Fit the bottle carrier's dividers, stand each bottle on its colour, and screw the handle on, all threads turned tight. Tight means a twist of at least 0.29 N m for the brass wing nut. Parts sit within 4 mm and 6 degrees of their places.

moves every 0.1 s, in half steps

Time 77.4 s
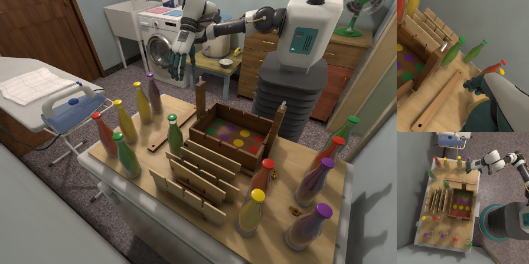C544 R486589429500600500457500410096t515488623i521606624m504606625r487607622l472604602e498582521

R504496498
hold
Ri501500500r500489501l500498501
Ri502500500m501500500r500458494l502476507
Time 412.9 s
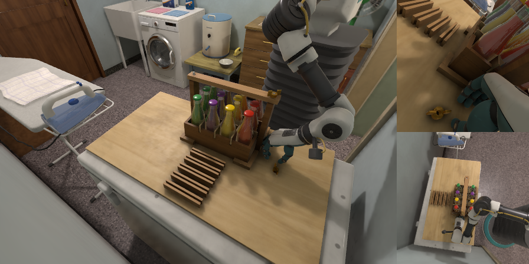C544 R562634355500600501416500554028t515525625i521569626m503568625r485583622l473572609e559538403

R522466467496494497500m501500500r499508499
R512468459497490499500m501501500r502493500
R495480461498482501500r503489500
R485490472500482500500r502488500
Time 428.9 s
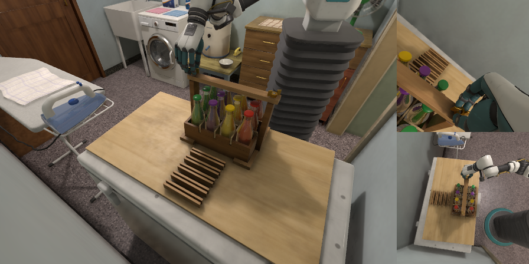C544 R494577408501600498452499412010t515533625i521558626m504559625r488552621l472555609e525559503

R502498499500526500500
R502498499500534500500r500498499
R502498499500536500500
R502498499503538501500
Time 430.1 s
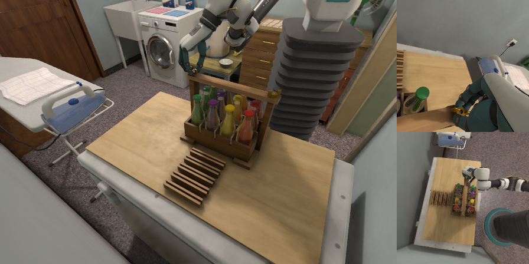C544 R493577408499600498405499468010t514533625i521557626m504559625r488552621l472555609e542575478

R503496501500514500500t501511497i500494498m500496499r500499500
Rt500504499i500498499m500499499r500499500
R503494501500502500500t500499500i500501500m500501500r500501500l500501500
Rt500497500i500503500m500503500r500503500l500504500
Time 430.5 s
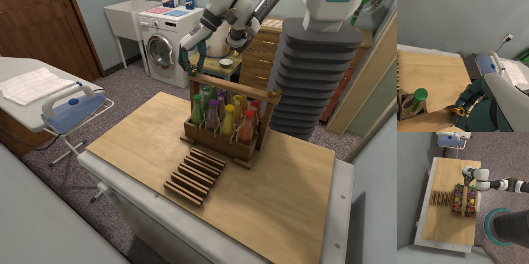C544 R493577408500600498404499472013t514531625i521559626m504560626r487553621l472555609e544575476

Rt500495500i500505500m500505500r500505500l500506500
Rt501486499i500518499m500515499r499521500l500519500
Rt501488500i500515500m500512500r500517500l500517500
Rt501492500i500510500r501512500
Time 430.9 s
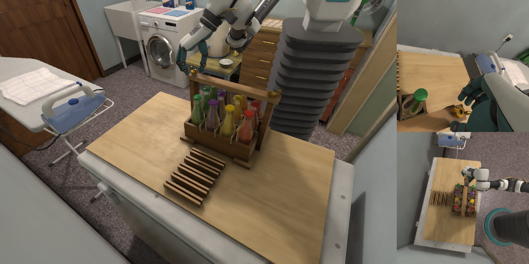C544 R493577408500600498404499472039t515519625i521574625m504573625r487570622l472572609e544575475

Rt500499500r501506500l500506500
Rl500503500
hold
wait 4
R502496504
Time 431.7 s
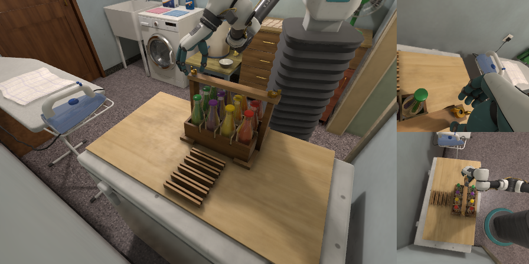C544 R493577407500600498404499472039t515520624i521574626m504574626r488574622l472577609e544575475

hold
hold
hold
R501494502
R496494502503500501500
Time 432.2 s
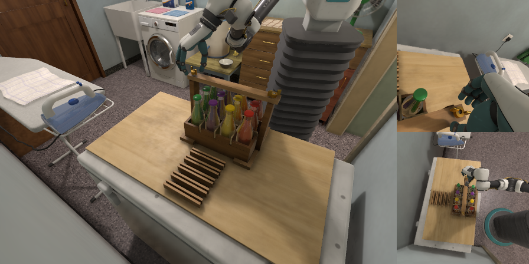C544 R493577408500600498404499472039t515520624i521574626m504574626r488574622l472577609e544575476

R495494503
R495494498502500499500
R496494486502492499500
R495496471500484500500
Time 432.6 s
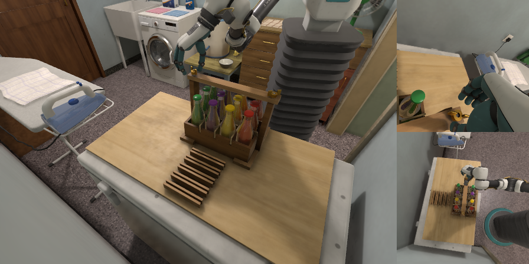C544 R491576407500600500404500470039t515520624i521574626m504574626r488574622l472577609e543574474

R491498467500480500500
R485496472500480500500
R476496482498480501500
R472496491498482501500
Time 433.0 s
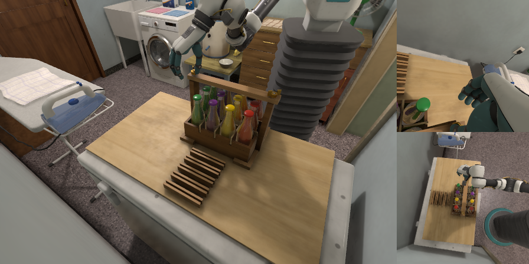C544 R488576401500600500410501457044t514515625i521574626m504574626r488574622l472577609e543571471

R473496504498482501500t502506500
R475496516500480500500t500507499
R484498527501480502500t498508499
R494496534501480502500t496506499
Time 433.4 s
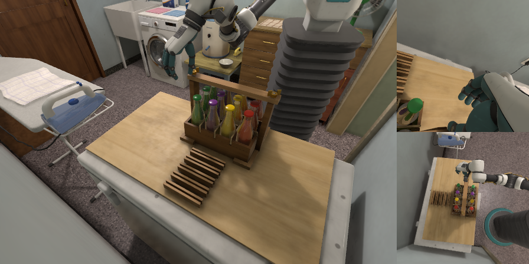C544 R484576402501600500416501447040t519518625i521574626m504574626r488574622l472577609e537569477

R510496535498480501500t495504499
R522496532500480500500t494500500
R534498521500478500500t495497500
R540498510500478500500t496495501
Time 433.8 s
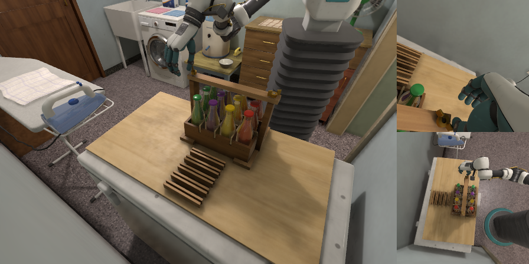C544 R486576408500600500425500434032t514527623i521574626m504574626r488574622l472577609e531567490

R542498496500480500500t498493501
R539496484500480500500t500492501
R531498472500480500500t502493501
R521498466500480500500t503494501
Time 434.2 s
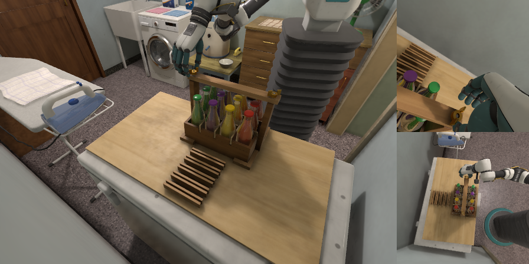C544 R493576406500600500435500424038t510521624i521574626m504574626r488574622l472577609e532568491

R509498463499480498500t505496501
R497496466499480498500t506498500
R486496471500480500500t507501500
R477498480498480501500t506505500
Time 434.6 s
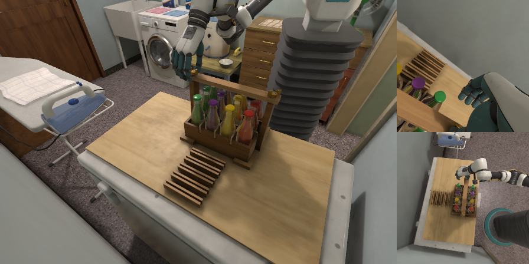C544 R492577399501600500447501415048t514511625i521574626m504574626r488574622l472577609e534568483

R472498493498482501500t504508500
R471496505498482501500t501511499
R475496518501480502500t497510499
R481498529501480502500t493510499
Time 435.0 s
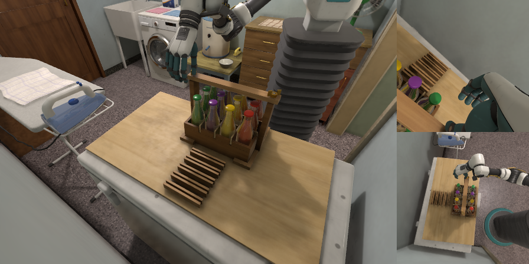C544 R488577398501600500460500409040t523519624i521574626m504574626r488574622l472577609e531564484

R492498535501480502500t492506499
R504498538500480500500t490501500
R521498534500480500500t490496500
R532498527500480500500t493493501
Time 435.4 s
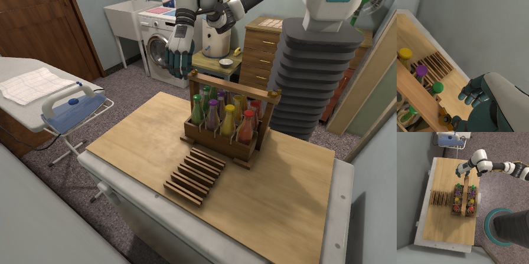C544 R488577405500600500472500404030t514529623i521574626m504574626r488574622l472577609e526559495

R542498514500480500500t496491501
R542496500500480500500t499491501
R538496487500480500500t502492501
R533496476500480500500t504494501
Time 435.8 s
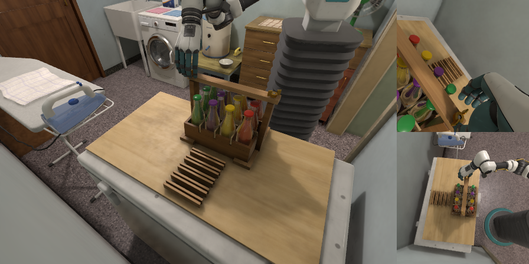C544 R495577405500600500487500401039t508520624i521574626m504574626r488574622l472577609e525558498

R521498470500480500500t506496501
R511498466500480500500t508499501
R498498468500480500500t508503501
R489498472500480500500t507507500
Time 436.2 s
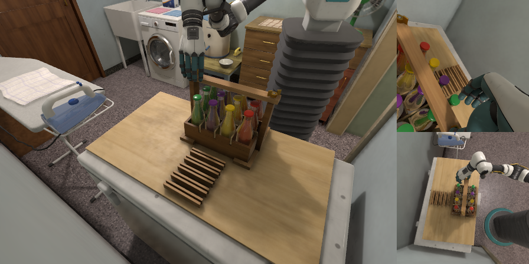C544 R497577399500600500501500400049t515510625i521574626m504574626r488574622l472577609e529562487

R478498482500480500500t504510500
R472498493498480501500t500512499
R468498508498480501500t495512499
R472498520498480501500
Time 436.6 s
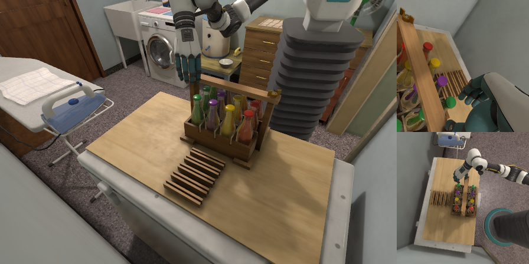C544 R493577397500600500515500401038t523521624i521574626m504574626r488574622l472577609e529559481

R483498530500480500500t491503499
R495498536501482502500t491498500
R500498529501488502500t491495500
Rt494492501
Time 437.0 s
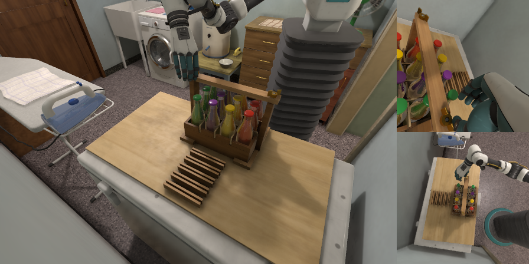C544 R491577402500600500527500404030t514528623i521574626m504574626r488574622l472577609e526556485

Rt497490501
Rt499490501
Rt501491501
Rt502493501
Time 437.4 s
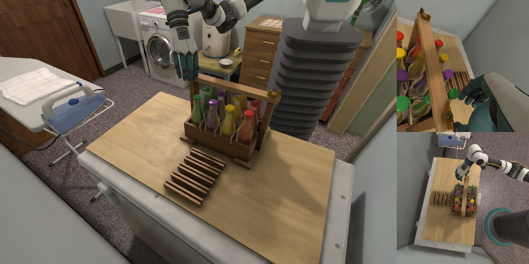C544 R491577403500600500527500404039t510520624i521574626m504574626r488574622l472577609e526556485

R507496510t504495501
R512496521t504496501
R523498525500502500500t504497501
R533496518t504499501
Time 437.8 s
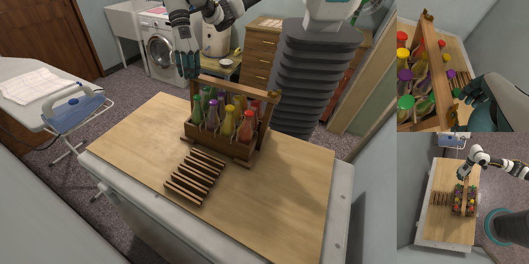C544 R493577405500600500527500404043t512516625i521574626m504574626r488574622l472577609e525556491

R537496504t504501500
R536496492
R532498478500502500500t504503500
R521496470t505504500
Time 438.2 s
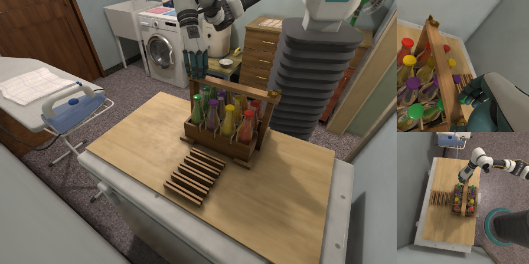C544 R499577405500600500526500404043t514515625i521574626m504574626r488574622l472577609e525557493

R508496465
R495496465499502498500t504506499
R485498472t502507499
R475498481t500508499
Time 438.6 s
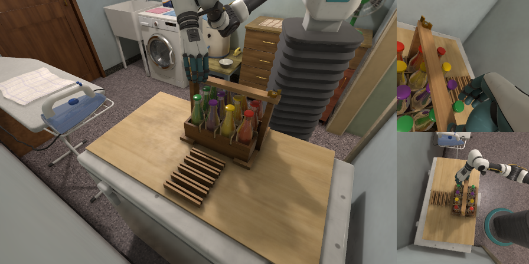C544 R499577399501600500525500403043t519516625i521574626m504574626r488574622l472577609e529560482

R468496493499502503500t498507499
R468496506t496507499
R474496515t494504499
Rt493501500
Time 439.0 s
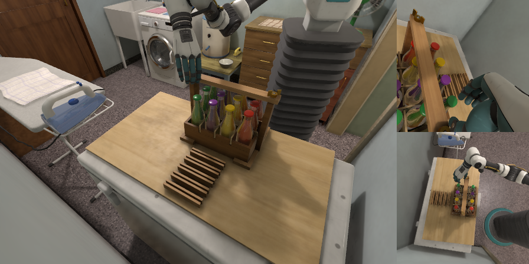C544 R493577398500600500524500403033t520526623i521574626m504574626r488574622l472577609e529558480

Rt493497500
R500498504500500500500t494495501
Rt495494501
Rt497493501
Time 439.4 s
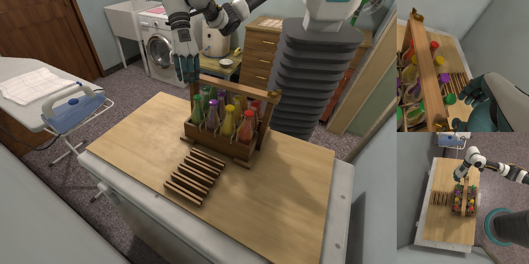C544 R492577398500600500524500403034t514525624i521574626m504574626r488574622l472577609e529558480

Rt498493501
Rt498493500
Rt499493500
Rt499493500
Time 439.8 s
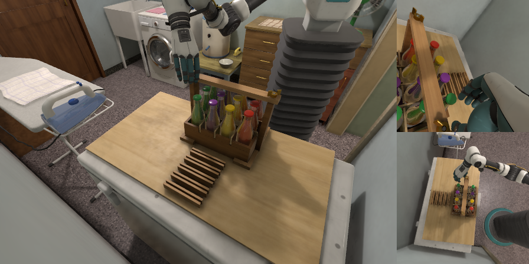C544 R492577398500600500524500403038t513521624i521574626m504574626r488574622l472577609e529558480

Rt500494501
hold
Rt501498501i500497500m500497500r500498500l500498500
R503488505t502506499i500496499m501498499r500495500l500495500
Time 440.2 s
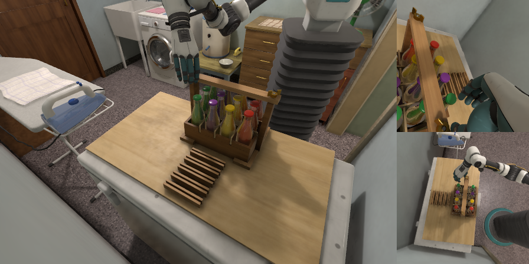C544 R492577398500600500524500403039t513519625i521574626m504573626r488574622l472576609e529558480

R503478507t503520495i499489498m501494498
R509470520t504533489i499483495m501491497
R518468538500498500500t503530489i499484496m500491498
R524484551t499488504i500505502m500501502
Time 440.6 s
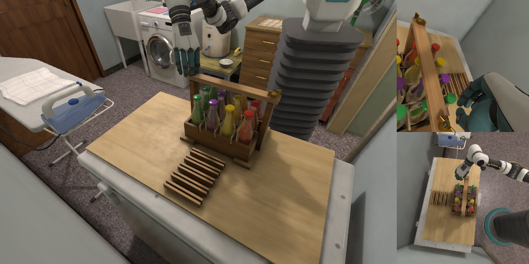C544 R493573402500600500525500403000t517547617i520558622m505565623r488569622l472572609e526556485

R527508553500496500500
R522526538
R513526518
R506516504
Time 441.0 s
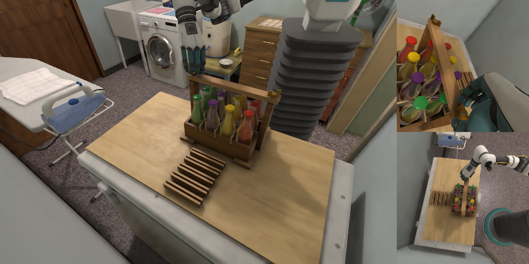C544 R497577410500600500526500404028t515525625i521568625m504569626r488569622l472572609e522552500

R502506499
hold
Rt500506500i500497500m500497500r500498500l500497500
Rt500509500i500495500m500494500r500495500l500495500
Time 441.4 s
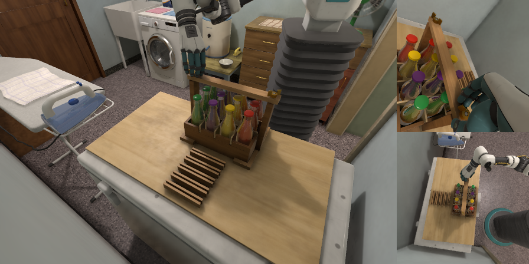C544 R497578410500600500526500404028t515525625i521568626m504568626r488569622l472571609e522552501

Ri500494500l501494500
Rt500506500i500494500m500494500r500495500l501494500
Rt500505500i500494500m500499500r500495500l500494500
Rt500505500i500494500r500495500l500495500
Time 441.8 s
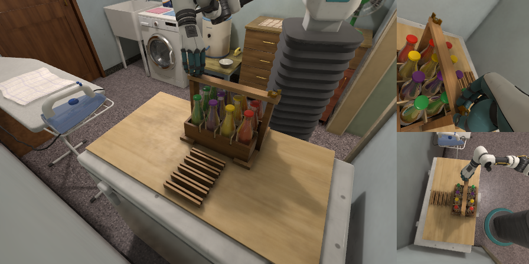C544 R497578410500600500526500404013t515534625i521562626m504563626r488563622l473564609e522552501

Rt500505500i500500499m500500499r500495500l500494500
Rt500505499r500495500l500494500
Rt500505499r500495500l500494500
Rt501506498i500494499m500497499r500497500l500499500
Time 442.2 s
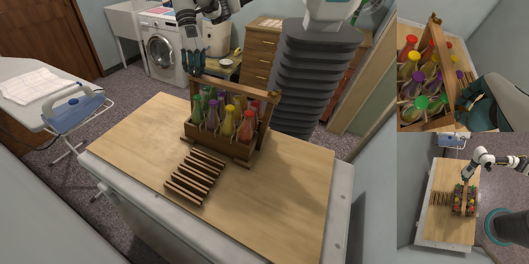C544 R497578410500600500526500404008t515540624i521562625m504564626r488558622l472557610e522553501

Rt502518492i500486496m500493497r500497499
Rt504531482i499478492m500489495r500494498
Rt505535478i498476490m500488495r501493497
Rt505532479i498479490m500488495
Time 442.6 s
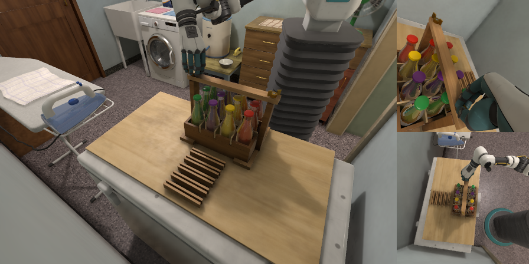C544 R497578410500600500527500404000t516548621i521556624m504562625r487555622l472557610e522553501

Rt505528481r501496498
Ri496484492m501487495l500499500
hold
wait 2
R503494501500506500500
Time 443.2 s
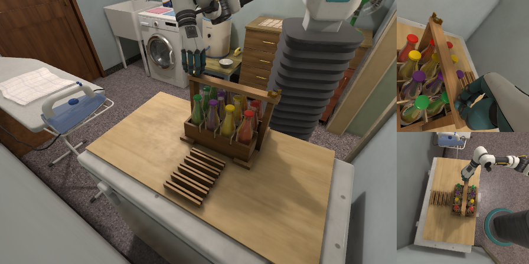C544 R497578410500600500526500404000t515552620i523553624m505562625r487554621l472556610e522553501

R503492501500512500500
R503492501500518500500
R504494498500524500500
R504494498500532500500
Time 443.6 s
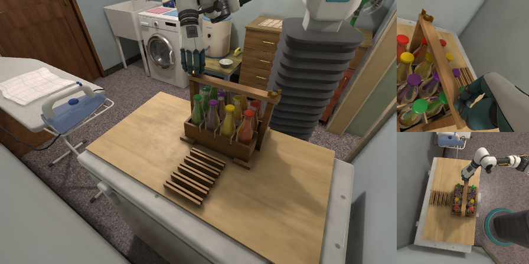C544 R497578409500600500513500401000t515551620i523552624m505562625r487555621l472556610e522552503

R504494498500536500500t506528481
R503494496500540500500r501495498
R503494496500542500500
R503494496500542500500
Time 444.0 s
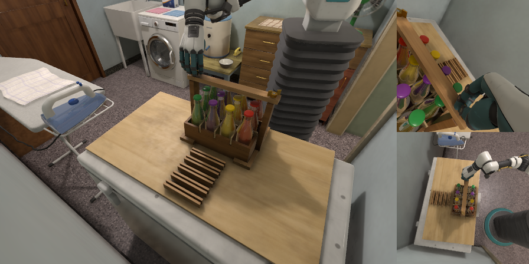C544 R497578408500600500486500401000t515551620i523552624m505563625r487556621l472556610e522553506

R503494496500540500500
R501494497500540500500
R501494497500542500500
R501494497501542502500
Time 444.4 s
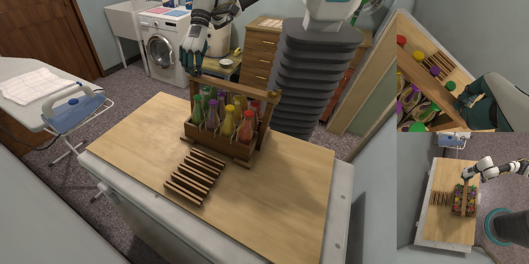C544 R497578407500600499459500409000t514551620i523551623m505563626r487558622l472556610e525559504

R500496496501542502500
R498496496502542499500
R499496498502542499500t507530480m499486494
R499496498502540499500
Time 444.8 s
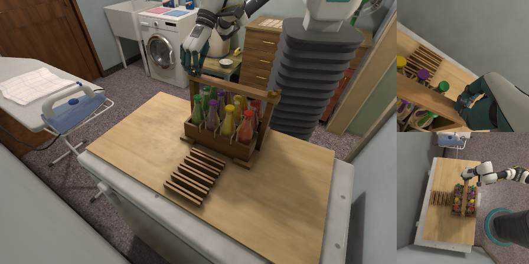C544 R498578406500600500435500424000t514550621i523550623m505563626r487560622l472556610e531568495

R496496497500542500500t508531479
R496498497500542500500l500499500
R497498499502542499500i497486492
R497498499502542499500t509533477r502491497
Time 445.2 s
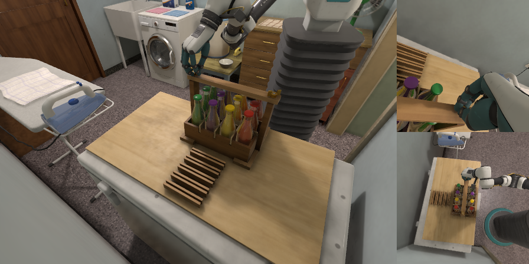C544 R497578405500600499417500444000t513548621i522549623m504565626r486561623l472556610e539574484

R495498498502542499500
R495498498502544499500t511535477
R494500501502542499500r502490496
R494500501500542500500t512536476
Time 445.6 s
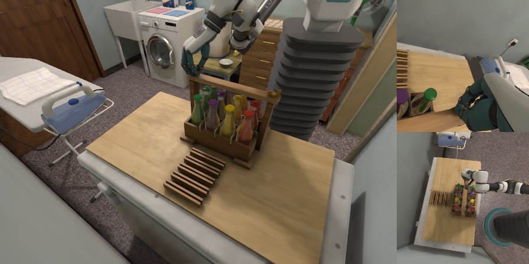C544 R497578404500600499405500470000t511546622i521547622m504565626r487564623l472555610e546576473

R494500501502542499500m500485494
R492500502502544499500r501490496
R492500502502542499500t514537476
R493500503502538499500t515538475
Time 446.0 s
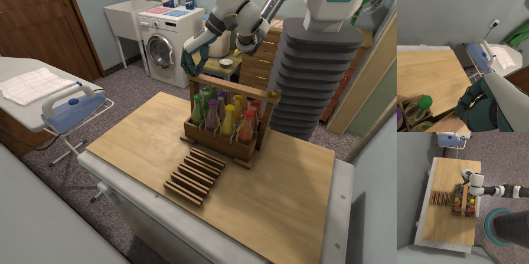C544 R496578403500600499400500497000t509544622i520544620m504565627r487566623l472555610e551575464

R494500505502534499500
R494500505502528499500
R494500505502524499500t517539474i500492496m500485494r502488496
R496500506500516500500
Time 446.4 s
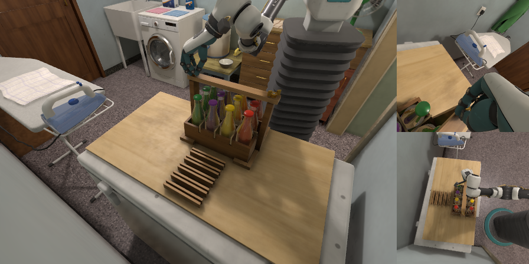C544 R495578403500600500401500514000t508544622i519542619m505565627r487568623l472555610e554572459

hold
R497500508502504499500t519540473r500488496
hold
hold
